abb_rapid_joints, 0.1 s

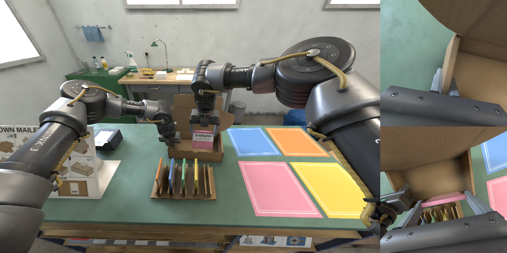R joints 116 -7 -118 69 -68 29 -14, 599 -6 166, 10 -1 -100, 0 -100 1, 99. L joints 100 17 -119 88 -58 -10 -19, 642 164 24, 36 1 -93, 1 -100 -1, 9. Torso joints 713. Base. Head 6 38. Camera 135 10 561, 78 8 -62, 10 -99 0
T_ROB_R: MoveAbsJ [115.6,-6.7,-118.4,69.0,-68.2,29.3,-13.6], vmax, fine, tool0;
T_ROB_R: g_MoveTo 98.8;
T_ROB_L: MoveAbsJ [100.1,17.1,-119.3,88.2,-57.8,-10.0,-18.5], vmax, fine, tool0;
T_ROB_L: g_MoveTo 8.9;
Set_torso [712.5];
Set_base [0.0,0.0,0.0];
Set_head [6.0,38.1];

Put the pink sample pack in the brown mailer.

T_ROB_R: MoveAbsJ [109.8,-6.2,-119.1,70.9,-65.2,22.9,-11.7], vmax, fine, tool0;
T_ROB_R: g_MoveTo 91.0;
T_ROB_L: MoveAbsJ [99.7,17.2,-119.7,88.9,-57.3,-12.0,-18.2], vmax, fine, tool0;
T_ROB_L: g_MoveTo 0.0;
Set_base [-0.1,0.0,0.0];
